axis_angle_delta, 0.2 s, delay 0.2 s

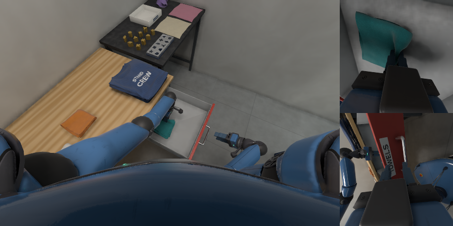R 342 -304 766, 46 70 -55, -26 -49 -83, 34. L 493 27 687, -24 13 -96, 86 -43 -27, 11. Base. Head 0 63. Camera 93 0 1577, 46 0 -89, 0 -100 0

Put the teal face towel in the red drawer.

left position: 0.4 -0.1 -0.8; rotation: -0.71 -0.70 0.03 0.7; gripper: 0.6
base: 0.0 0.0 0.0
